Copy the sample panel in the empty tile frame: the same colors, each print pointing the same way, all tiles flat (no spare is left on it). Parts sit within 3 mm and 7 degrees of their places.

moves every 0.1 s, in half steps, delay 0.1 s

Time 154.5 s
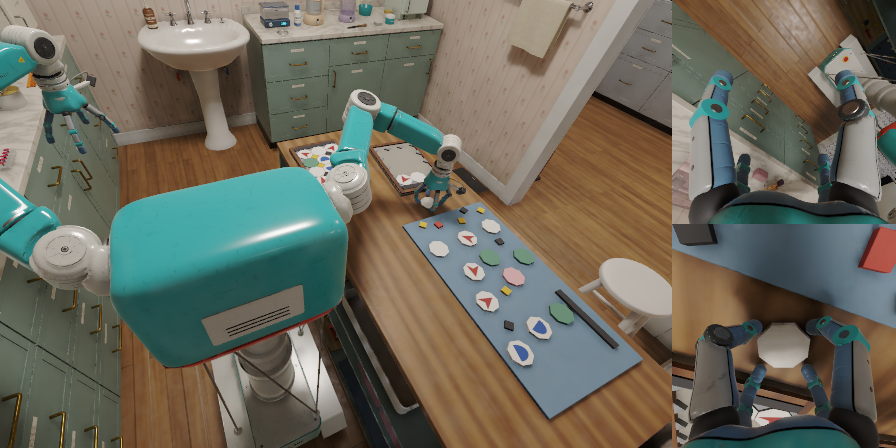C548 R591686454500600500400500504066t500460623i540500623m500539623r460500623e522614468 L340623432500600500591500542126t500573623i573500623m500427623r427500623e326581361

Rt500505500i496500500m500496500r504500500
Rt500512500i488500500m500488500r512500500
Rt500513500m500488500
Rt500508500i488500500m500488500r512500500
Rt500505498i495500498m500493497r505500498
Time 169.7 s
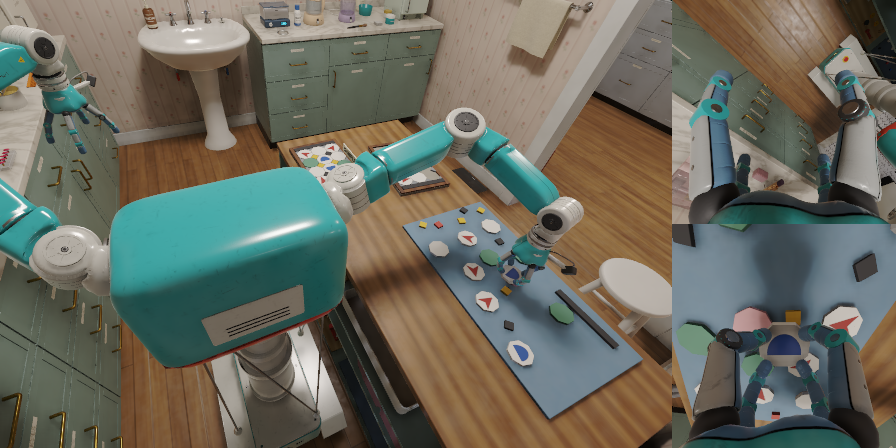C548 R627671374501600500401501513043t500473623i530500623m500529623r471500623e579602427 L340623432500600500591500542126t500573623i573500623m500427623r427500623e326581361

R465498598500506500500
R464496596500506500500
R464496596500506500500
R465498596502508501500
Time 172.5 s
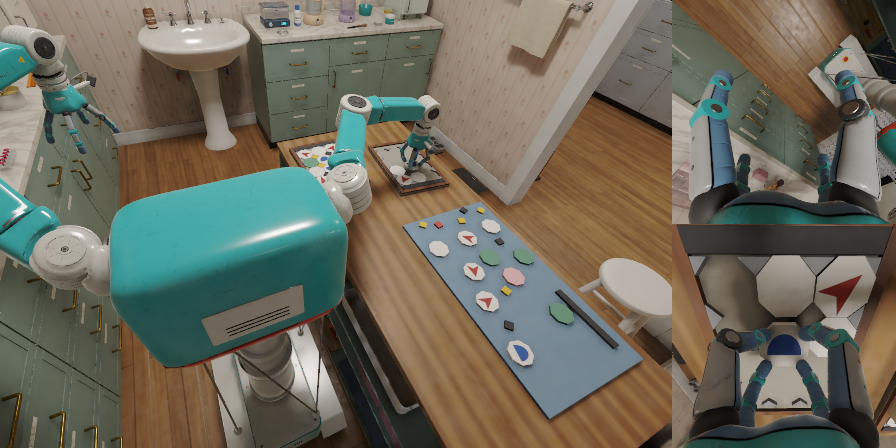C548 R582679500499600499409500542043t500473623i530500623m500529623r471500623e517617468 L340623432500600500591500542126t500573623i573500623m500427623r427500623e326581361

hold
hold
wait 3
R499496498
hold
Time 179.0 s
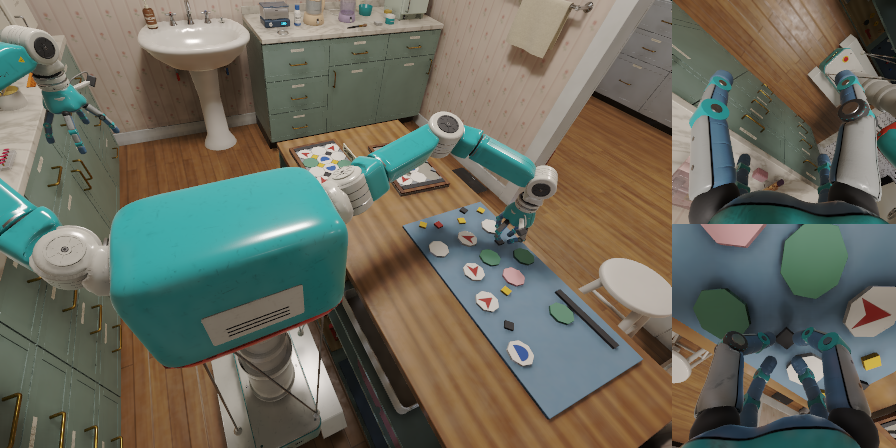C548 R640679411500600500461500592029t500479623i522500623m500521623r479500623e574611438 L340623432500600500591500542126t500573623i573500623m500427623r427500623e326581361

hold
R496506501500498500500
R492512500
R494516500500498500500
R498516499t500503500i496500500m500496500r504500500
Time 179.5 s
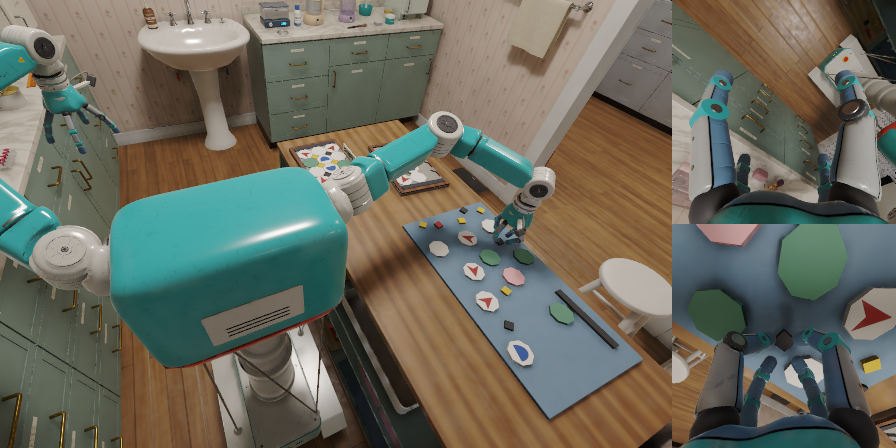C548 R639681411500600500460500592029t500479623i522500623m500521623r479500623e574612439 L340623432500600500591500542126t500573623i573500623m500427623r427500623e326581361

R501510498t500504500i495500500m500495500r505500500
R501504498i495500500m500495500
Rt500504500i495500500m500495500r505500500
Rt500504500i495500500m500495500r505500500
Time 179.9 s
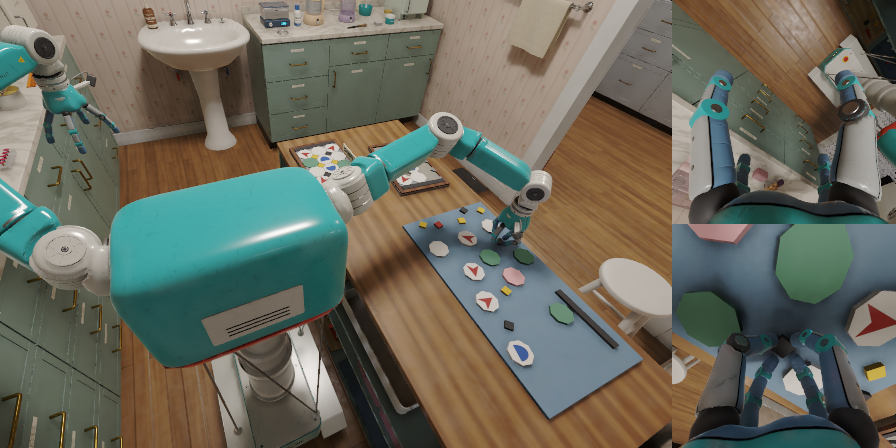C548 R639683411500600500460500592022t500482623i518500623m500517623r483500623e574612438 L340623432500600500591500542126t500573623i573500623m500427623r427500623e326581361

R501500498t500504500i495500500m500495500r505500500
Rt500504500i494500500m500494500r501500500
R500500500t500501500i498500499m500498499r502500499
R500502500t500505497i491500495m500491495r510500495
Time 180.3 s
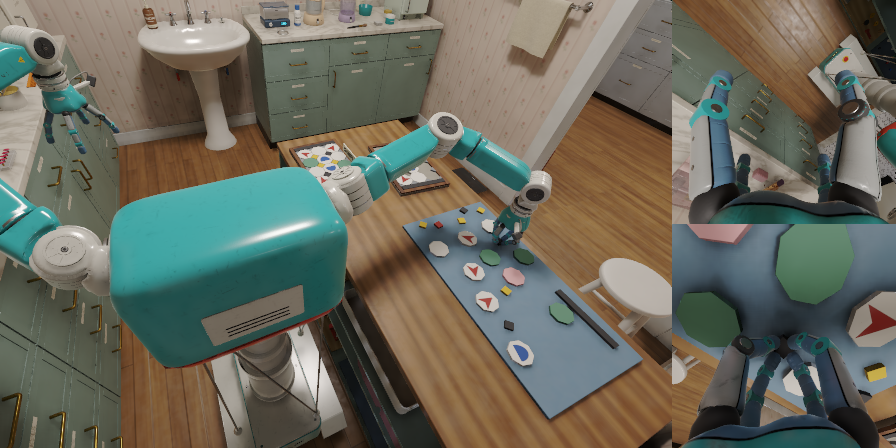C548 R639683411500600500460500592014t500485623i514500624m500513624r485500624e574612438 L340623432500600500591500542126t500573623i573500623m500427623r427500623e326581361

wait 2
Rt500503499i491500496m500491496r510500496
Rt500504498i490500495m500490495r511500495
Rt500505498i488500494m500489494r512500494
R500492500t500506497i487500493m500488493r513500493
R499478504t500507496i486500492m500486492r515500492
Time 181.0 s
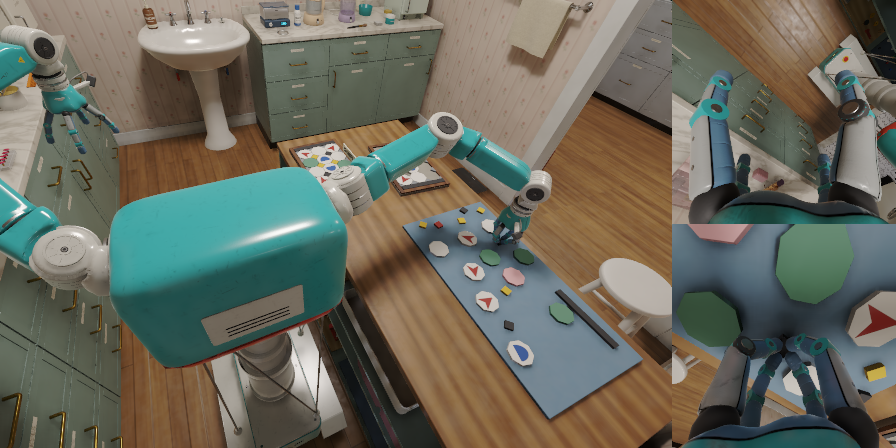C548 R639683411500600500460500592009t500488622i512500623m500511623r487500623e574612438 L340623432500600500591500542126t500573623i573500623m500427623r427500623e326581361

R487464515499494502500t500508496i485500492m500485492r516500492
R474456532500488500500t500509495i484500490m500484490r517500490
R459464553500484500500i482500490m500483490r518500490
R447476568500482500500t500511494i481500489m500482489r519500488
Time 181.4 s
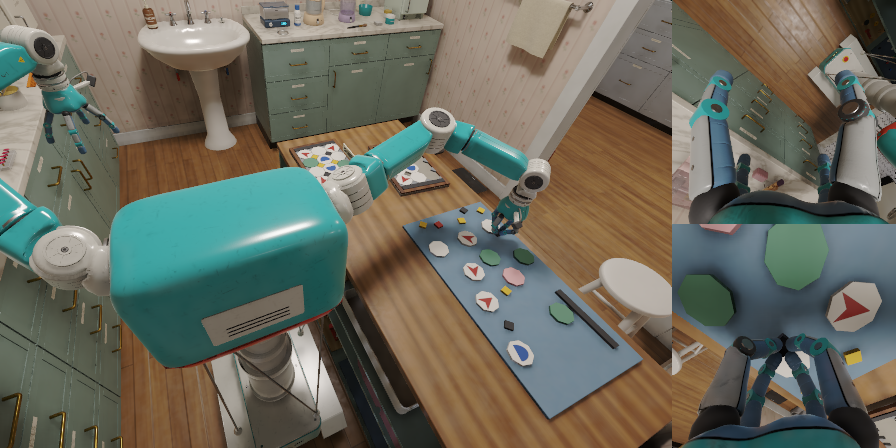C548 R635676416500600500454500589001t500492620i507500620m500506620r493500620e570611443 L340623432500600500591500542126t500573623i573500623m500427623r427500623e326581361

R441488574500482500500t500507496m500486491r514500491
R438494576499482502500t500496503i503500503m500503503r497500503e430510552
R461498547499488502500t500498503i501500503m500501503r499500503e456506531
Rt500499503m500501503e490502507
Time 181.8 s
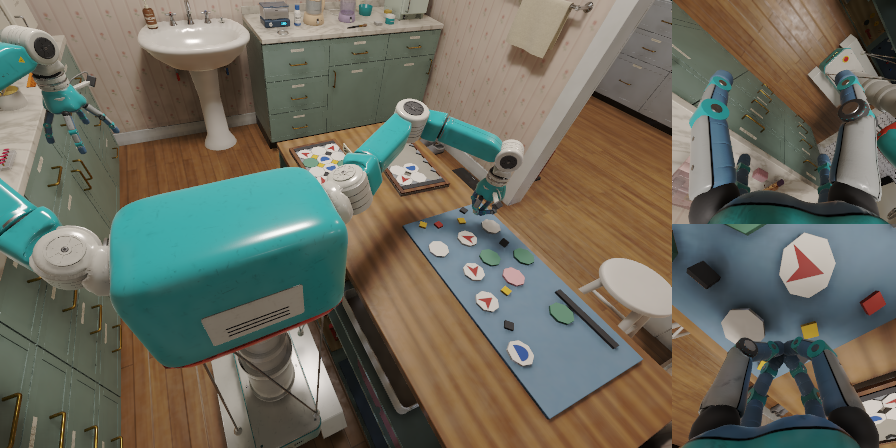C548 R622674432500600499443500582002t500491621i508500621m500507621r492500622e555612455 L340623432500600500591500542126t500573623i573500623m500427623r427500623e326581361

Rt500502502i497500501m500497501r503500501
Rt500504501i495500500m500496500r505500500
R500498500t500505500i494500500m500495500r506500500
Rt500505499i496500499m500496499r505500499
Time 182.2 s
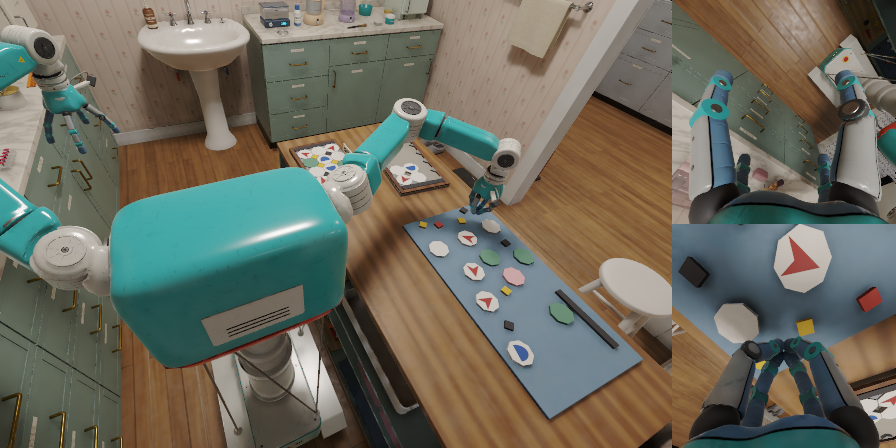C548 R622674433500600499442500582002t500492624i508500624m500508624r492500624e554612456 L340623432500600500591500542126t500573623i573500623m500427623r427500623e326581361

Rt500506497i491500496m500492496r509500496
Rt500506497i491500495m500491495r510500495
R510494488t500503497i494500496m500494496r506500496
R524490474500502500500t500494499i504500498m500504499r496500498
R542492456500504500500t500487500i512500499m500513499r488500499
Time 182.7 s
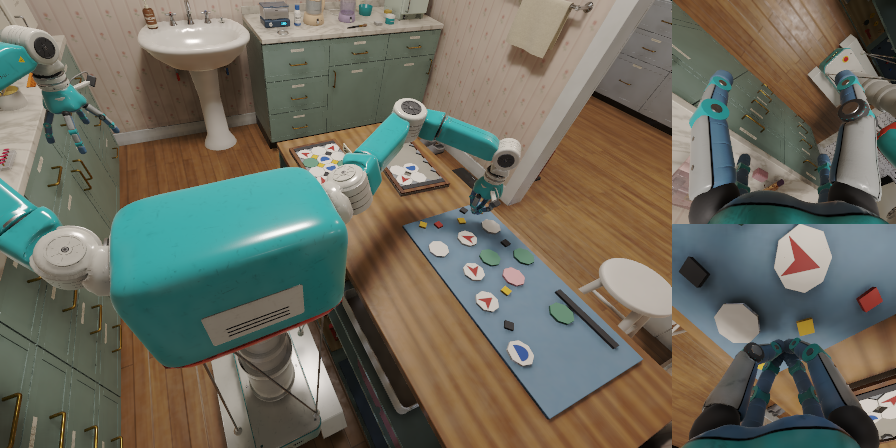C548 R623674432500600499442500582000t500493624i507500624m500507624r493500625e555612456 L340623432500600500591500542126t500573623i573500623m500427623r427500623e326581361

R557496442500506500500t500486500i514500499m500514499r486500499
R561506435500506500500t500490500m500512500
R560518436502506501500
R551524446500506500500
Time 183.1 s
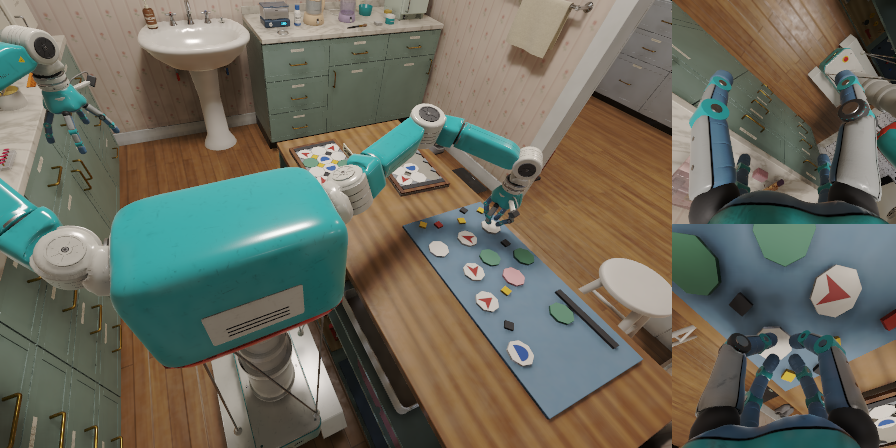C548 R634674420499600499446500584025t500480623i518500623m500518623r482500623e567612446 L340623432500600500591500542126t500573623i573500623m500427623r427500623e326581361

R540524457501504498500
R525516472501502498500
R515508484
R509504492500502500500
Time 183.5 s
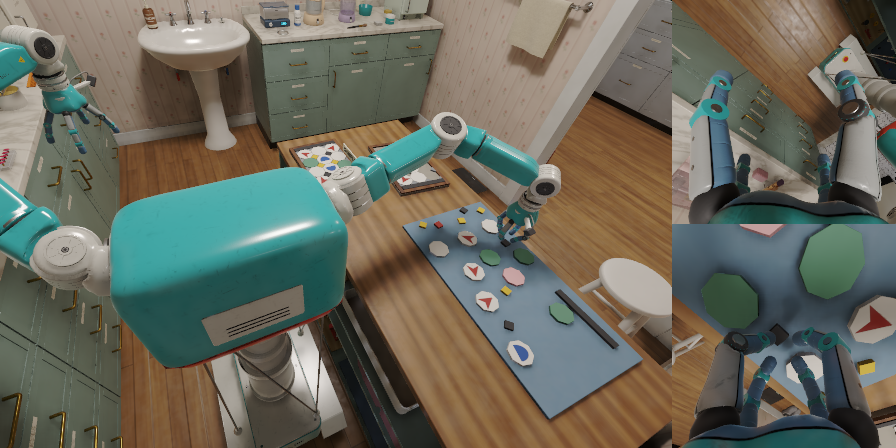C548 R643679411500600500448500585029t500478623i522500623m500521623r478500623e576611436 L340623432500600500591500542126t500573623i573500623m500427623r427500623e326581361

hold
hold
R498498499
hold
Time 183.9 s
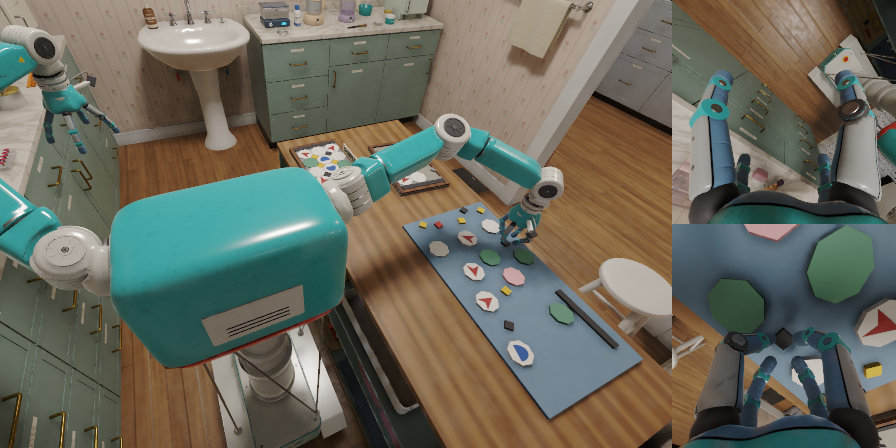C548 R644679410500600500449500586029t500478623i522500623m500521623r478500623e577611434 L340623432500600500591500542126t500573623i573500623m500427623r427500623e326581361

hold
R501504498
R499510498500502500500
R499512496
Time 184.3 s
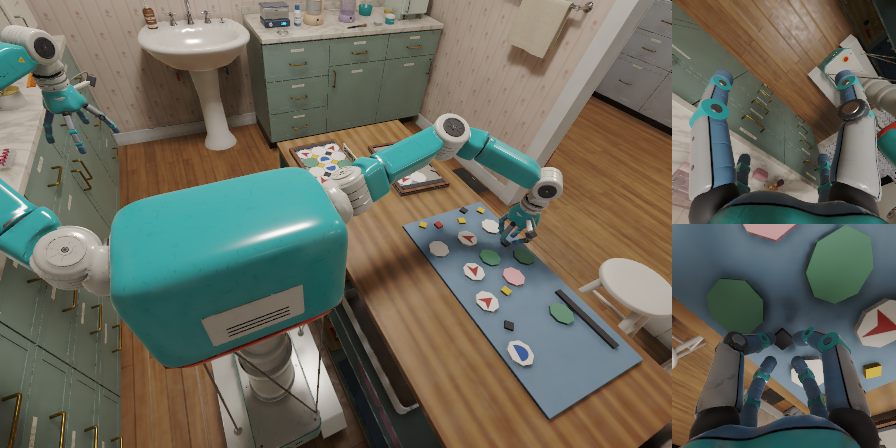C548 R644680410500600500449500586029t500478623i522500623m500521623r478500623e577611434 L340623432500600500591500542126t500573623i573500623m500427623r427500623e326581361

R501514498t500504500i496500500m500496500r505500500
R501510498t500505500i495500500m500495500
R500504500t500505500m500495500r506500500
R500502500t500505500i495500500m500494500r506500500
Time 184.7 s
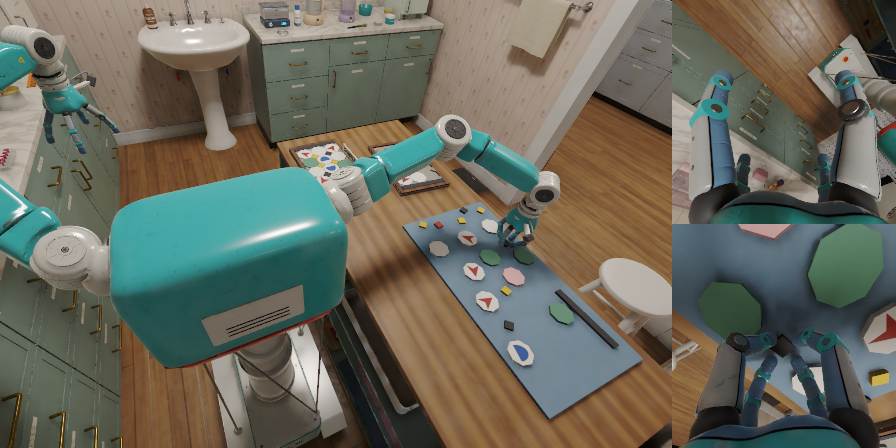C548 R644683410500600500450500586025t500481623i519500623m500519623r481500623e577611433 L340623432500600500591500542126t500573623i573500623m500427623r427500623e326581361

Rt500505500i495500500m500495500r506500500
Rt500505500i495500500m500494500r501500500
R501500498t500499500i495500500m500494500
R500502500i495500500m500499499
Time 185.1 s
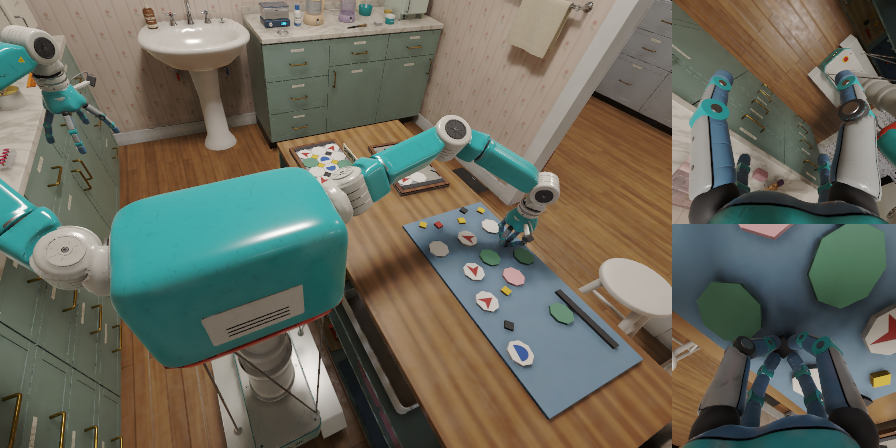C548 R644683410500600500450500586015t500486624i514500623m500514624r485500624e577611433 L340623432500600500591500542126t500573623i573500623m500427623r427500623e326581361

Rt500503499i498500499m500497498r504500498
Rt500509496i491500495m500490494r511500495
Rt500509497i492500495m500490495
Ri492500496m500490496r510500496
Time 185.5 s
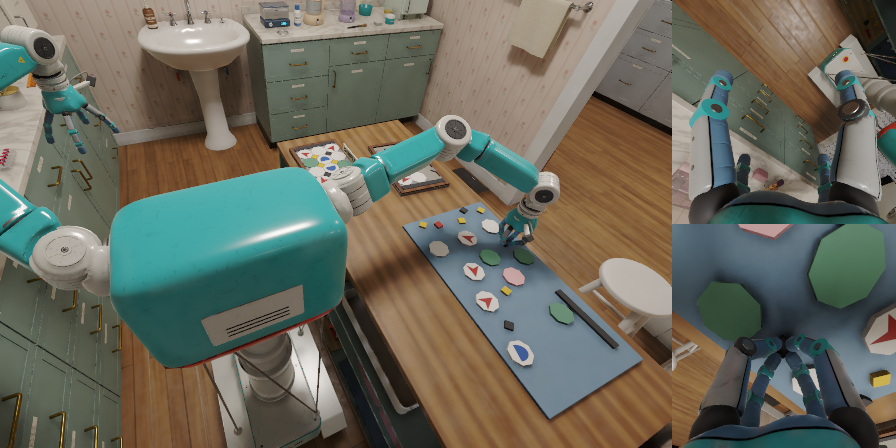C548 R644683410500600500450500586009t500489622i511500623m500511623r487500623e578611433 L340623432500600500591500542126t500573623i573500623m500427623r427500623e326581361

Rt500506497i491500495m500489495r511500495
Rt500507496i490500494m500488494r512500494
R500492500t500508496i488500493m500487493r513500493
R498478501t500509495i487500492m500486492r515500492
R485464514498496499500i486500492m500484491r516500491
R472458531498490499500t500510494i485500491m500483490r517500490
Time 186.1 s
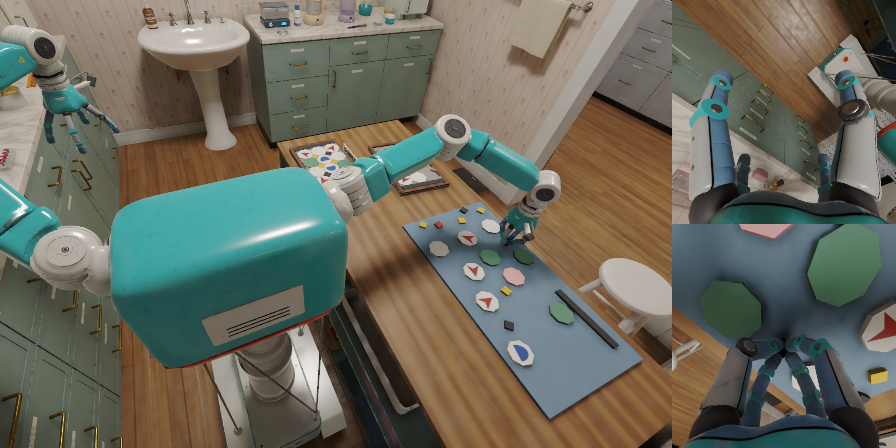C548 R643681410500600500450500586009t500489623i511500623m500511623r487500623e577611434 L340623432500600500591500542126t500573623i573500623m500427623r427500623e326581361

R457466554500486500500t500511494i483500490m500482490r518500490
R444478569502484501500t500512493i482500489m500481488r520500489
R436486577500484500500t500513492i481500488m500480487r521500487
R431494578500484500500t500514492i480500487m500478486r522500487e423508563
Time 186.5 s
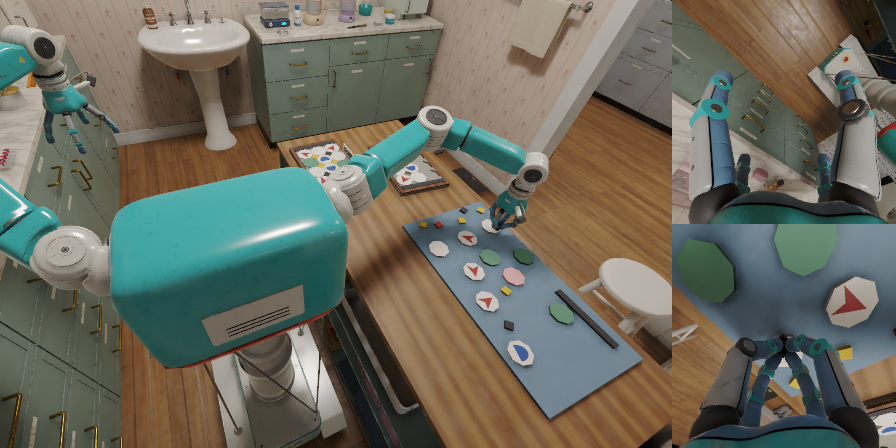C548 R634675421500600500441500581009t500489622i511500623m500511623r487500623e566611446 L340623432500600500591500542126t500573623i573500623m500427623r427500623e326581361

R431498580500484500500t500515491i479500486m500477485r523500485e421506556
R433498580500484500500i478500485m500476484r524500484e421504548
R430496582502484501500t500516490i477500484m500475483r525500483
R430496582501484502500
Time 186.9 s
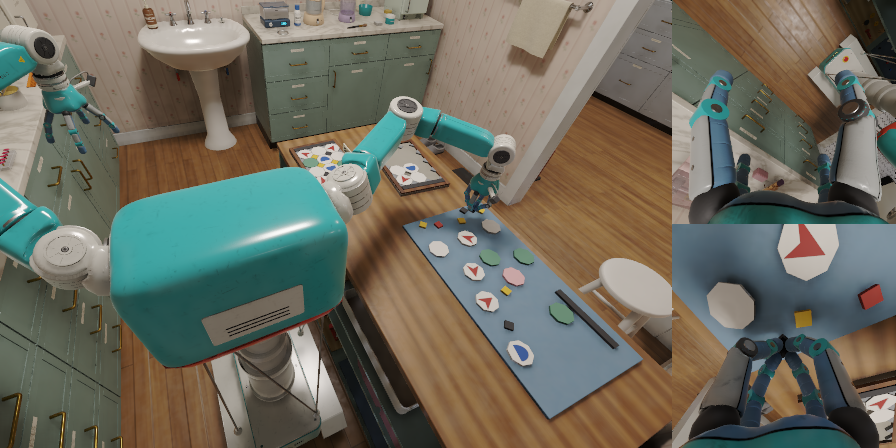C548 R619674439501600499432501573009t500489623i511500623m500511623r487500623e549612459 L340623432500600500591500542126t500573623i573500623m500427623r427500623e326581361

R431498580499484502500
R431498580500484500500
R431498580500484500500
R431498580499484502500
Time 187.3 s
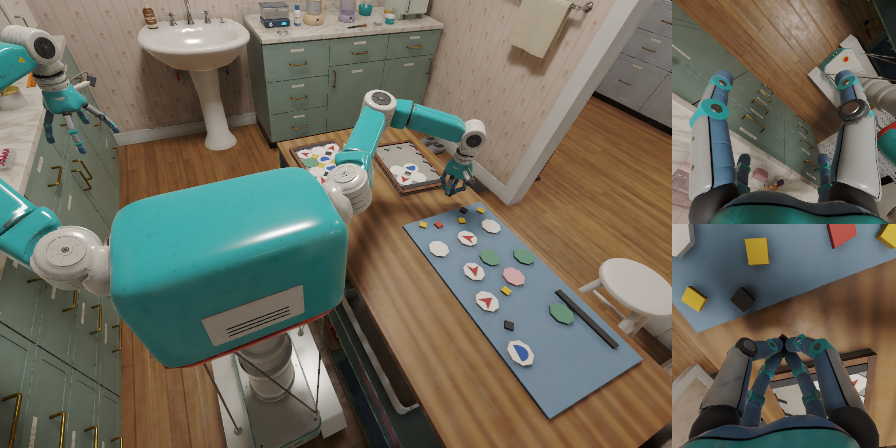C548 R604674458501600500423501564009t500489622i511500623m500511623r487500623e531612466 L340623432500600500591500542126t500573623i573500623m500427623r427500623e326581361

R433498580499484502500
R433498580502484501500
R436504575502484501500
R441512566500484500500
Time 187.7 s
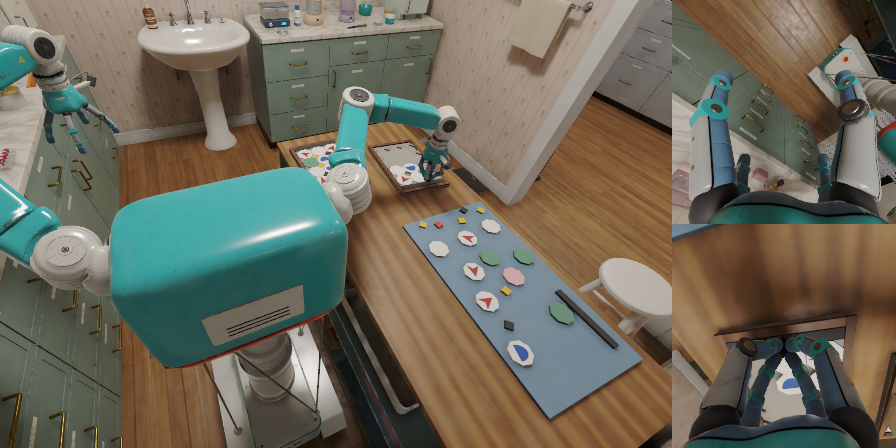C548 R588674476500600500416501554009t500489622i511500623m500511623r487500623e516612468 L340623432500600500591500542126t500573623i573500623m500427623r427500623e326581361

R453518553500486500500
R467518540500488500500
R481514523502492501500
R490508512502494501500
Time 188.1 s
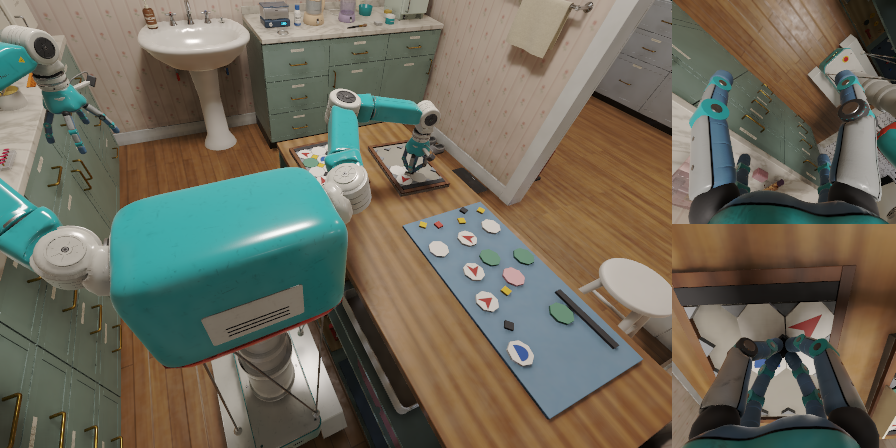C548 R578678489501600499411501545009t500489622i511500623m500511623r487500623e508614468 L340623432500600500591500542126t500573623i573500623m500427623r427500623e326581361

R497502503
hold
hold
hold
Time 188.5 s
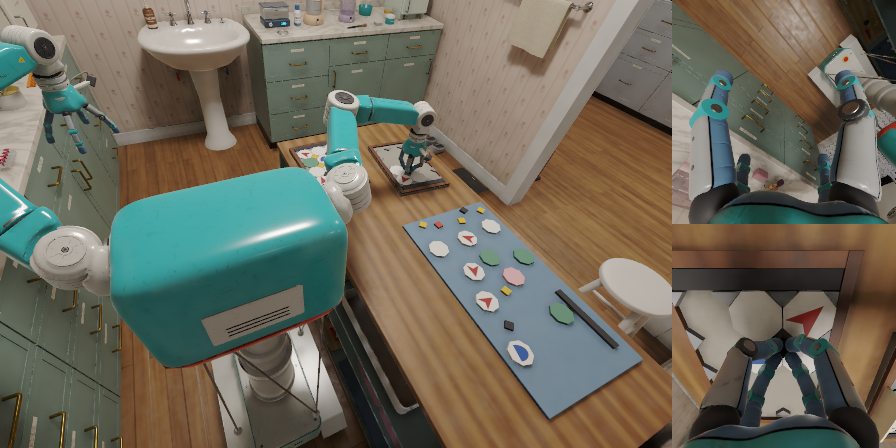C548 R576679490500600500410500543009t500489622i511500623m500511623r487500623e507615468 L340623432500600500591500542126t500573623i573500623m500427623r427500623e326581361

hold
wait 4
R501496498
hold
hold
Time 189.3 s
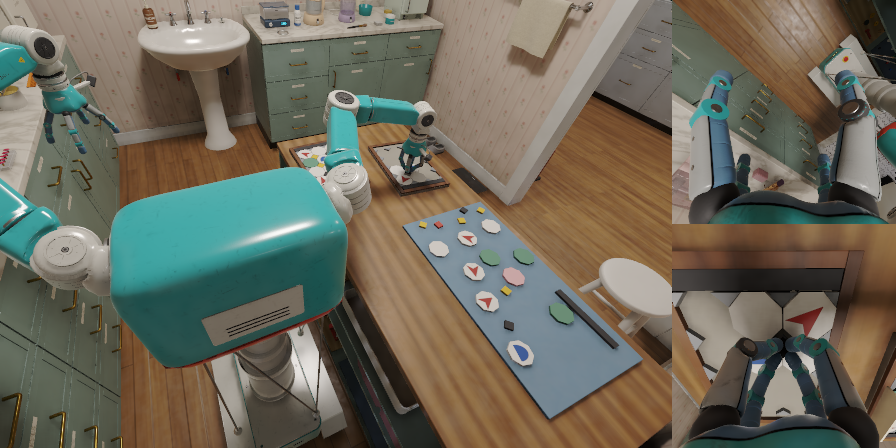C548 R576679490500600500410500543009t500489622i511500623m500511623r487500623e507615468 L340623432500600500591500542126t500573623i573500623m500427623r427500623e326581361

hold
R501500498
R502504499
R502506499
R501506498
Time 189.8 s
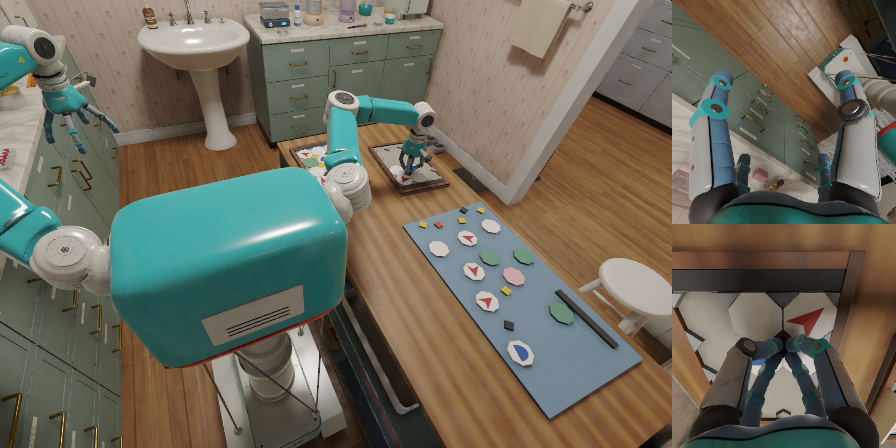C548 R577680490500600500410500543009t500489622i511500623m500511623r487500623e508615468 L340623432500600500591500542126t500573623i573500623m500427623r427500623e326581361

R501506498
R501508498
R501506498
R500504500
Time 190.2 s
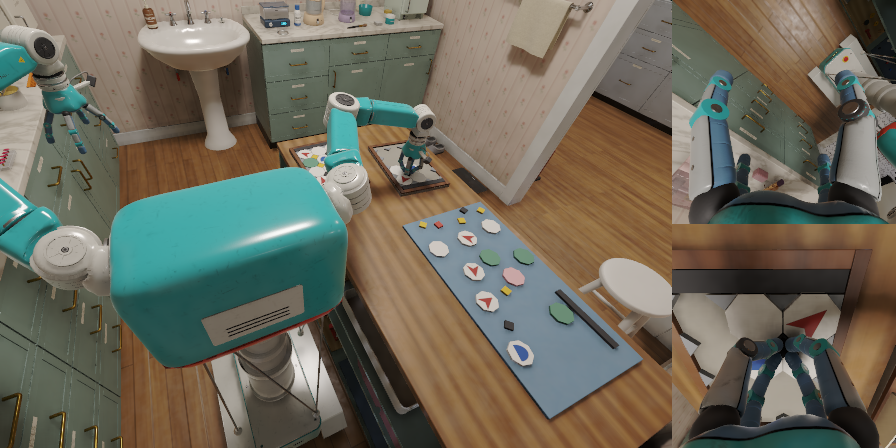C548 R576682490500600500410500543009t500489622i511500623m500511623r487500623e508616468 L340623432500600500591500542126t500573623i573500623m500427623r427500623e326581361

hold
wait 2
Rt500515491i478500486m500477485r523500485
R501494498t500508495i487500492m500486492r515500492
R501488498t500500499i498500498m500498498r504500498
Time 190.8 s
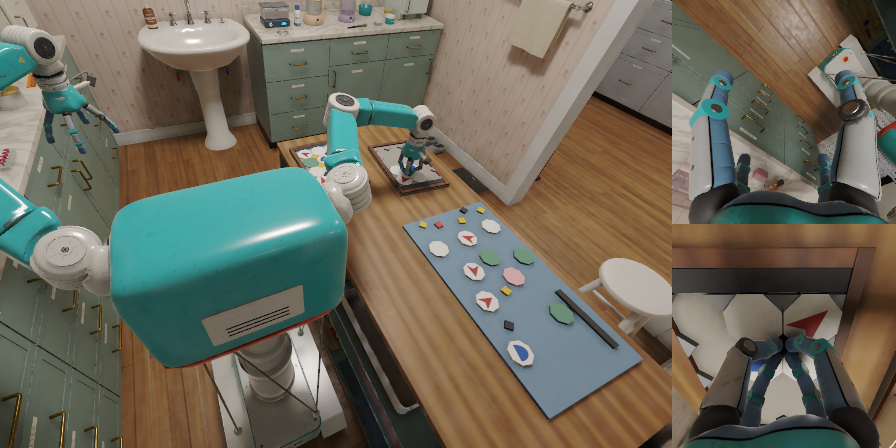C548 R576682490500600500410500543009t500489622i511500623m500511623r487500623e508617468 L340623432500600500591500542126t500573623i573500623m500427623r427500623e326581361

R501484498t500494501i505500501m500505500r497500500
R502482499t500491501i509500501m500509500r493500500
R501482498i510500501m500510501r492500500
R501486498t500496500i505500500m500505500r495500500
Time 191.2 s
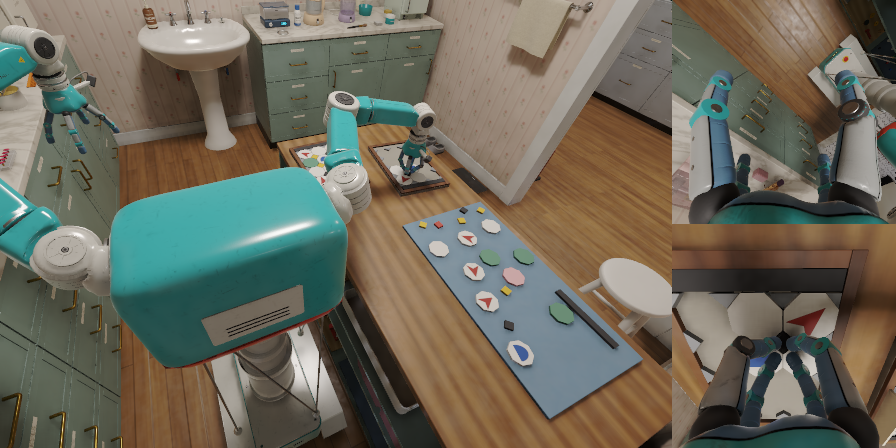C548 R577680490500600500410500543016t500485623i514500623m500514623r486500623e508615468 L340623432500600500591500542126t500573623i573500623m500427623r427500623e326581361

Rr499500500
Rt500501500i499500500m500499500
hold
R501494496t500495500i504500500m500505500r495500500
R506478479t500487500i513500500m500513500r486500500
